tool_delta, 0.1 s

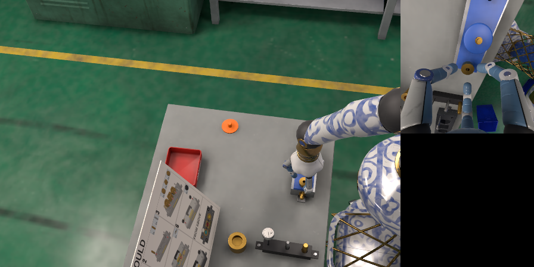R 182 1461 724, 1 100 0, 90 -1 -43, 43, tips 0 -30 146, 26 15 146, -26 15 146. Base. Camera 1558, -7 85 52, 100 9 0

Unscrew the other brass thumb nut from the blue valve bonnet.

R500500508500500500499t500501500i500500500m500500500
